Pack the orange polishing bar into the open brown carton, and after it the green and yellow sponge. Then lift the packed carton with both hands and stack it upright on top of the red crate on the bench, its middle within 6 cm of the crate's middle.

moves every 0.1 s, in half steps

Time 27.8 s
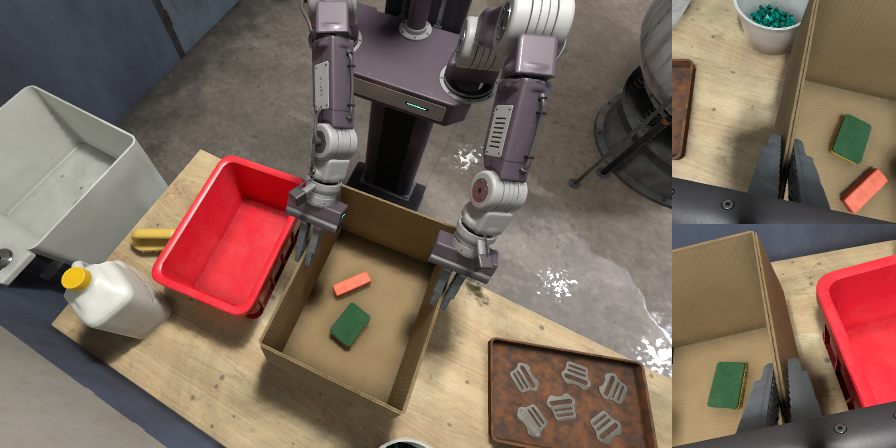C566 R478683311475579444408499540012e495600407 L549684289480585452408501540011e571591375

R499452504 L499452504
R500456506 L498456506
R499470504 L499468504
R499484502 L499484502
hold
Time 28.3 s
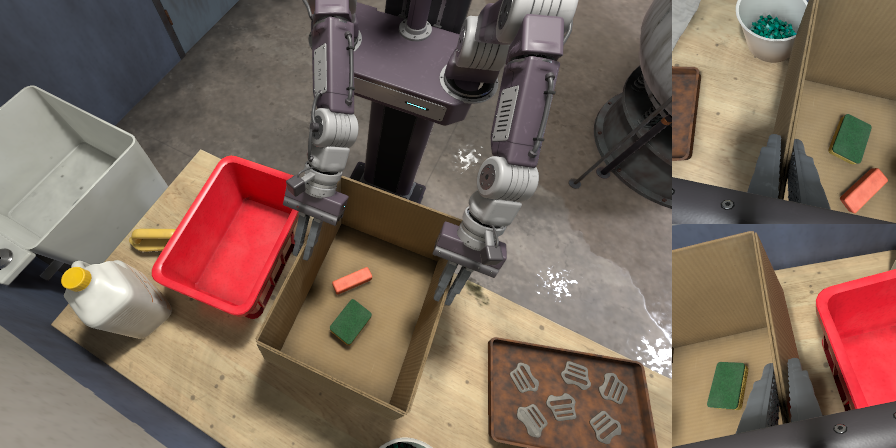C566 R478675311475578443408499540012e495597409 L549676289480585452408501540010e572588378

hold
L499496504
hold
R498492506 L498490506
R498484506 L499482504
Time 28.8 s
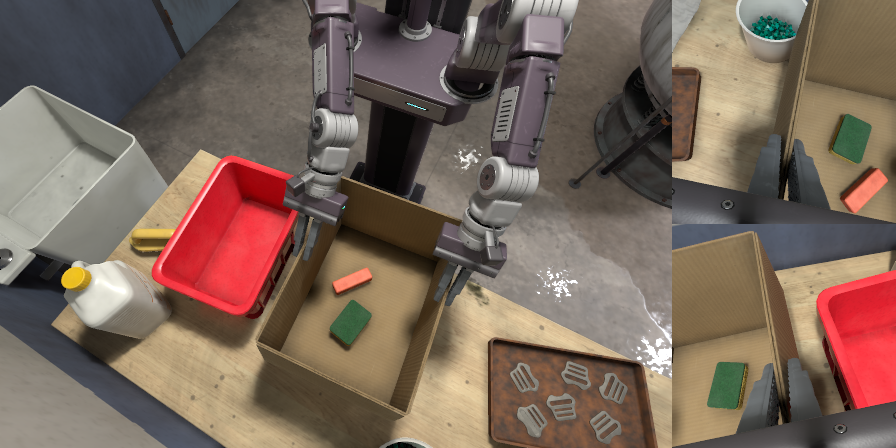C566 R478675311475578443408499540012e495597410 L549675289480585452408501540010e572588379

R499470504 L499470504
R499454504 L499454502
R499438504 L499438504
R499420504 L499420504
R496408505 L496408505
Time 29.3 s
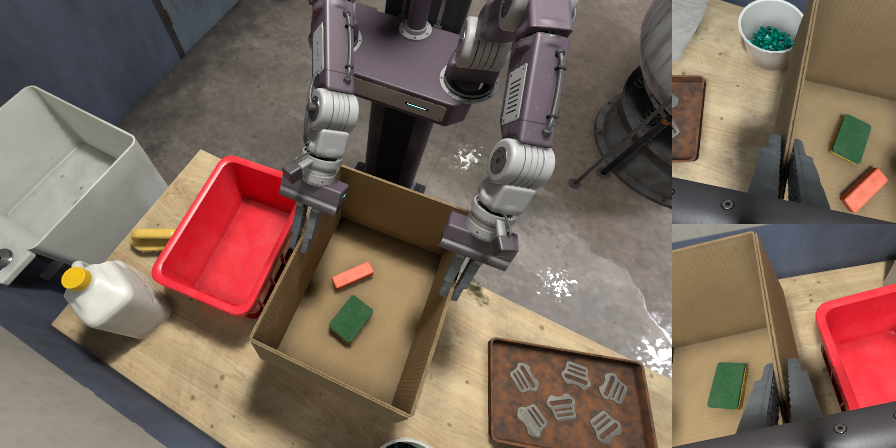C566 R478662311475579444408499540012e495593412 L549662289480586452408501540010e572585382

R496402505 L496400505
R489400507 L489400507
R480400510 L482400511
R462414520 L462414521
R438436531 L439436533
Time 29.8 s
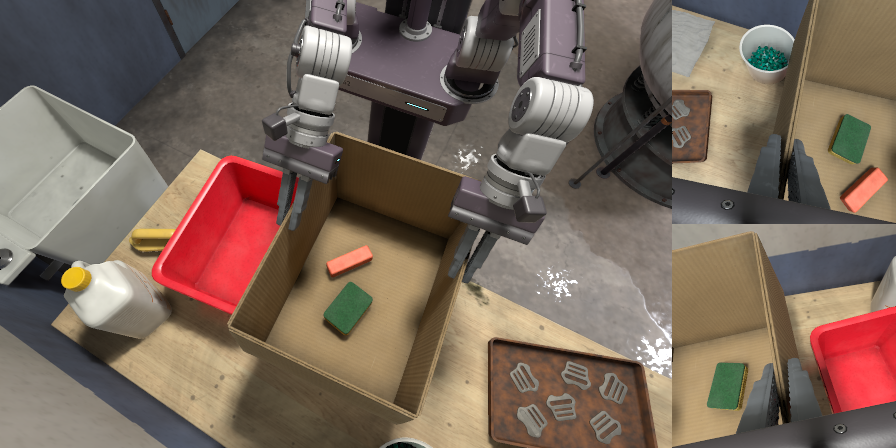C566 R475638313475579443408499540012e493589416 L545638291481586452408501539010e571582387

R420458542498498499500 L421460544499500504500
R412476548 L412478552499500504500
R409488549 L410490553499500504500
R411496549 L410496551
R412498548503502499500 L413500550501500504500
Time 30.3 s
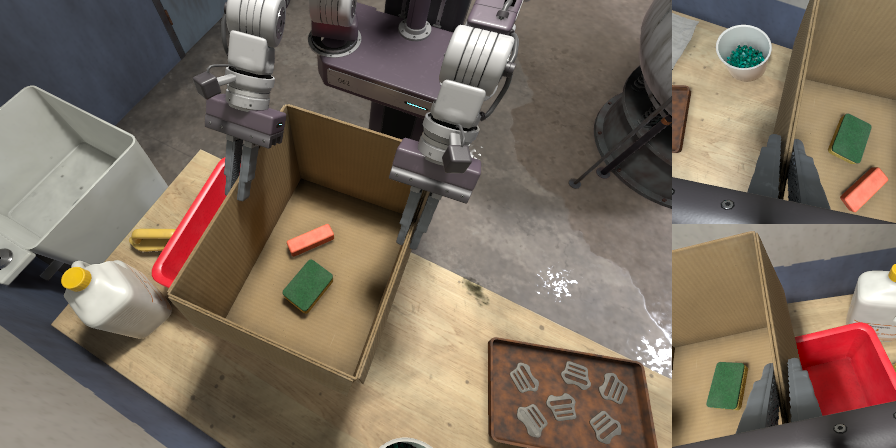C566 R452632324476578442407500538012e484582426 L523632303482585451407502538010e564579394

R412500548503500499500 L413502550
R412500548 L413502550
R411500549 L413500550
R413500550 L412500552499500504500
R411500549501500498500 L413500550
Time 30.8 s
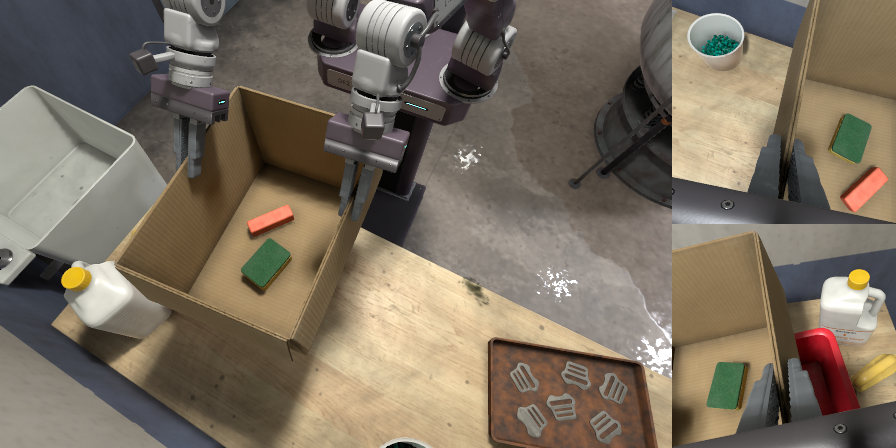C566 R431632334477578442407500536012e476581432 L502633314482586451407502536010e554581397

R412500548 L413502550
R413500548 L413502548501500504500
R417504545 L418506547
R422510542503500499500 L423512545
R436518536 L436520536
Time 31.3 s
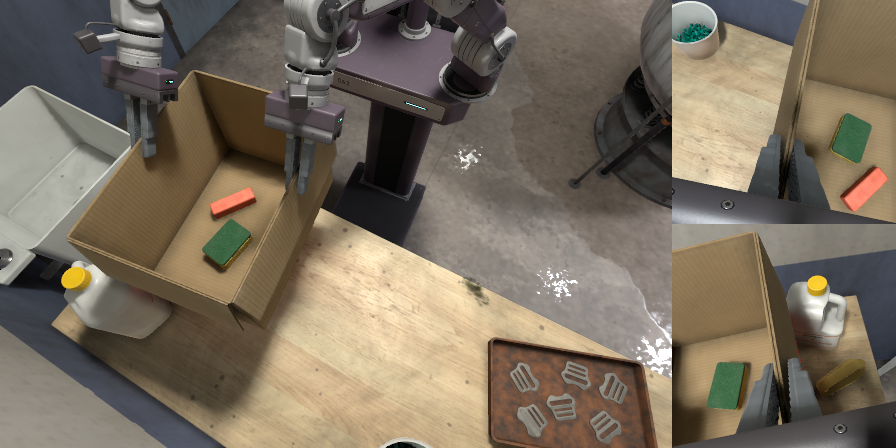C566 R406634347478578441406500535012e465584434 L477634328483586451406501535010e540588398

R458528527 L457528524499502504500
R478530516 L479530514
R495526509 L494524506
R503516505 L501514503
L504506501
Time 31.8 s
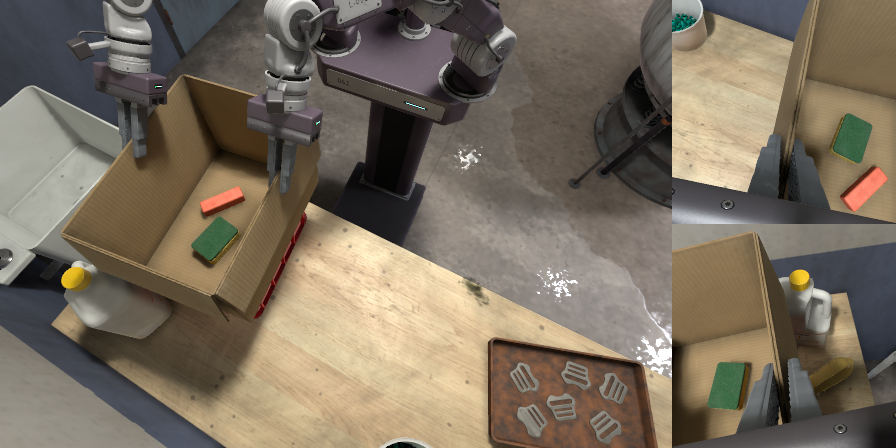C566 R399640351477578442406499535012e461586435 L471641332483586452406501535010e536591399

hold
hold
hold
R504498501500500500500 L504498501500500500500
hold
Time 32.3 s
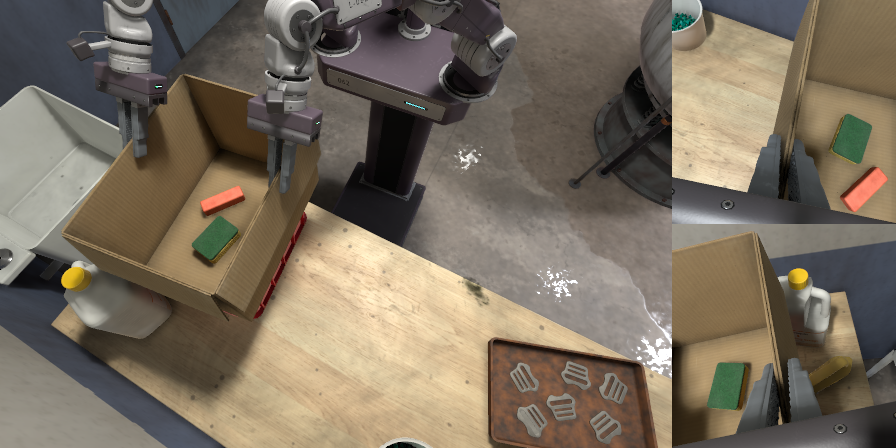C566 R399640351477578442406499535012e461586435 L470641332483586451406501535010e536591399

hold
hold
R504498501 L504498501
hold
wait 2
R506496502500500500538 L506498502500500500540
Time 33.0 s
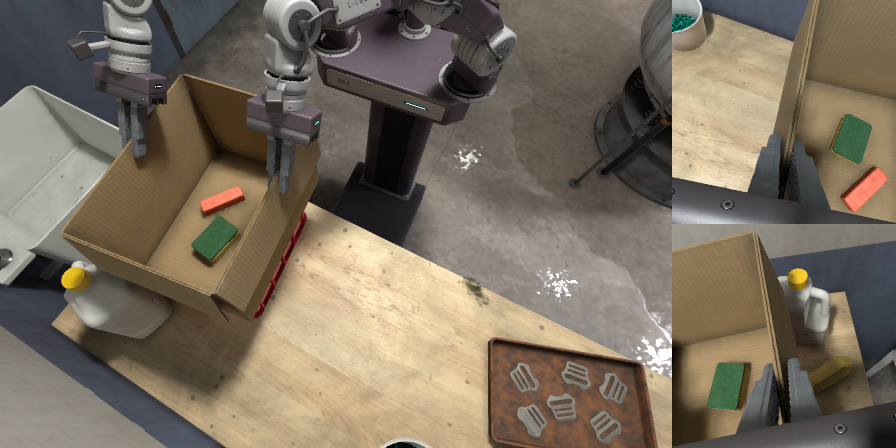C566 R399640351477578442406499535012e461586435 L470641332483586451406501535010e536591399

hold
hold
hold
hold
R504500499
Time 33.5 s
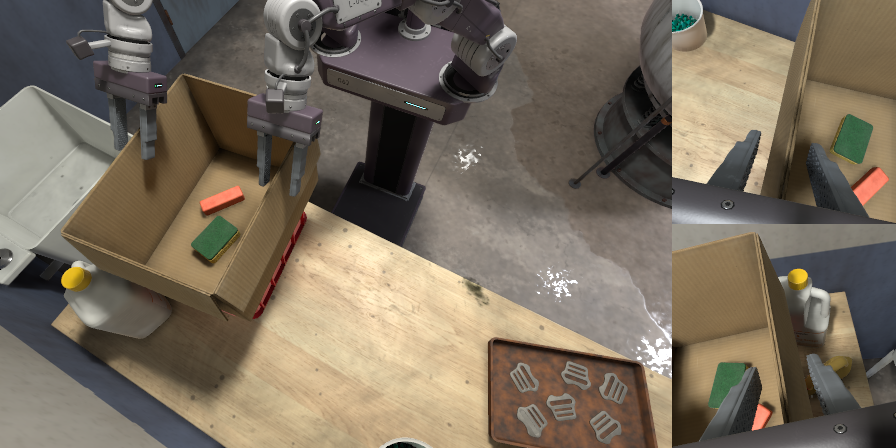C566 R399640351477578442407499535050e461586435 L471641332483586451406502535050e536591399

hold
R506492502 L505492504499500502500
R508482507501500498500 L508482509499500504500
R512464516 L512464516
R513448525 L513450525
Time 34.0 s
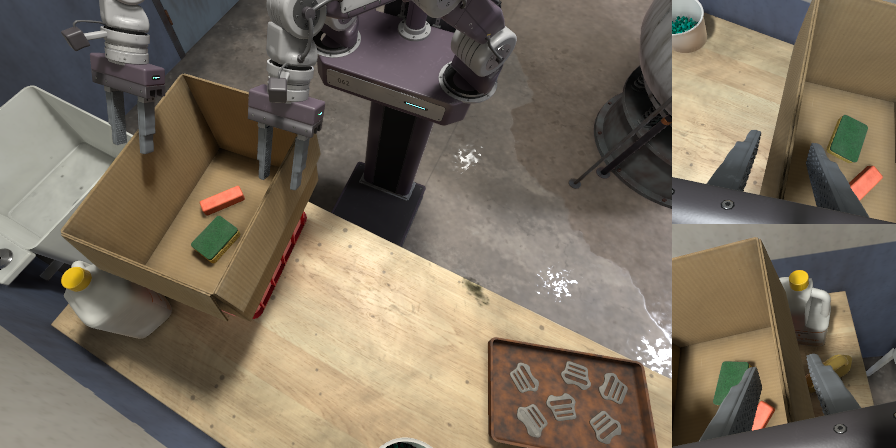C566 R400635353478578442406500535050e462585436 L471636334482585451406500535050e538589400

R515432532 L515434532
R514426534 L518428535
R514432530 L517434533
R514446523 L515446526
R510462516 L510462516
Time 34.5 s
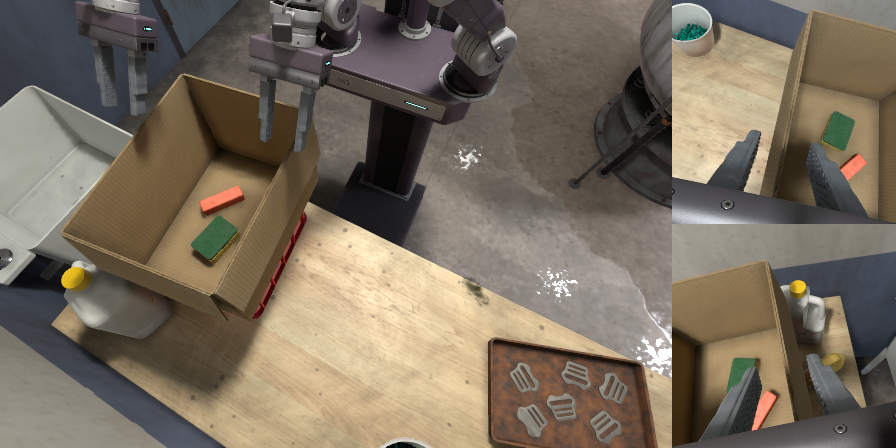C566 R403619360478578442407500535050e465581440 L475620341481585451406500535050e539587404

R505476510 L507478511
R503488505 L505490506
hold
hold
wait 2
R506498502
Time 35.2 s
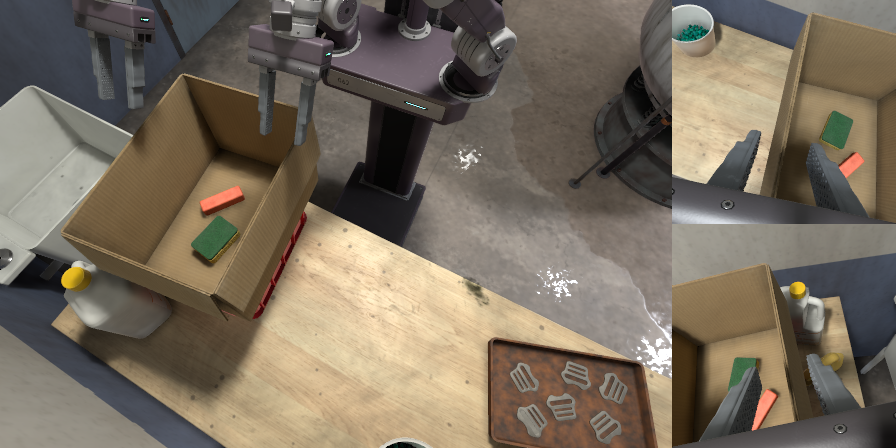C566 R403617361478578442406500535050e465581441 L475618342482585451406500535050e538587404

R508498501 L508500501
L509500499
hold
hold
R504498501
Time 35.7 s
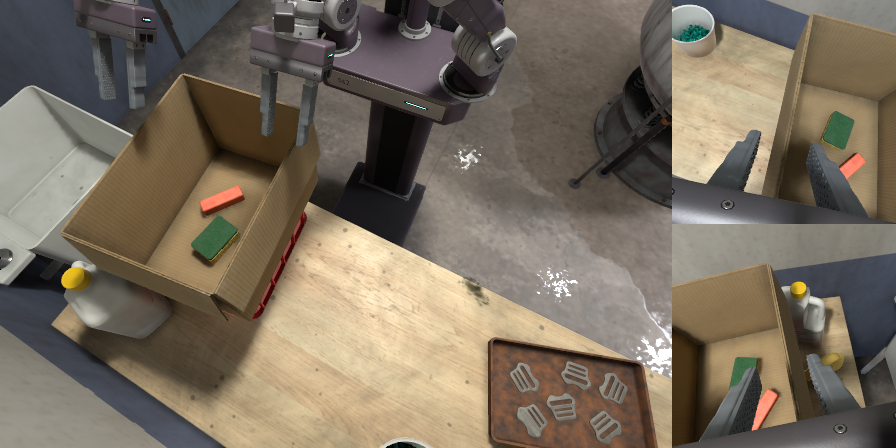C566 R404617361478578442406500535050e465581441 L476618342482585451406500535050e539587404

hold
hold
hold
hold
hold
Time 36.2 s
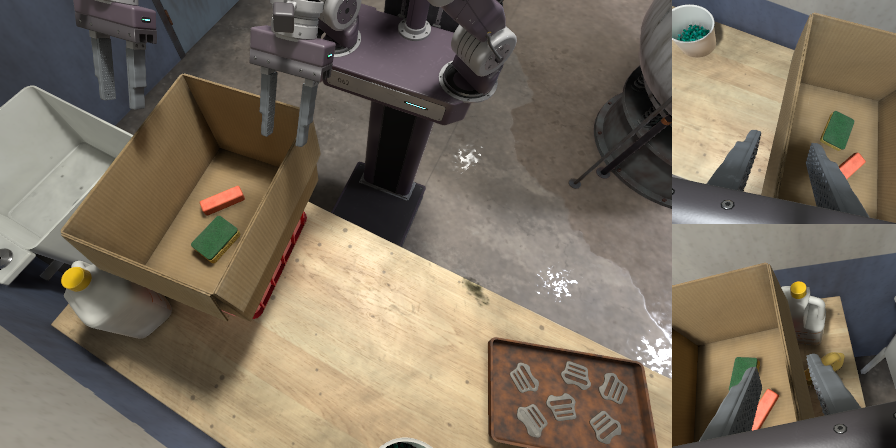C566 R404617361478578442406500535050e465581441 L475618342482585451406500535050e539587404

hold
hold
hold
hold
hold
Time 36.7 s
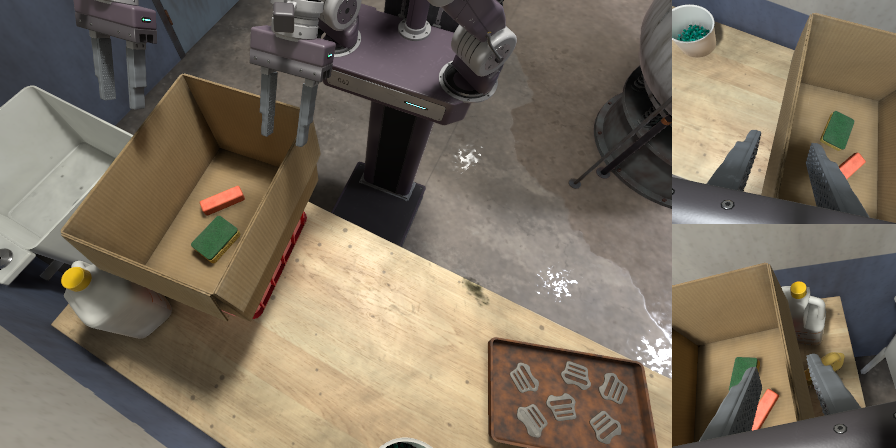C566 R404617361478578442406500535050e465581441 L475618342482585451406500535050e539587404

done
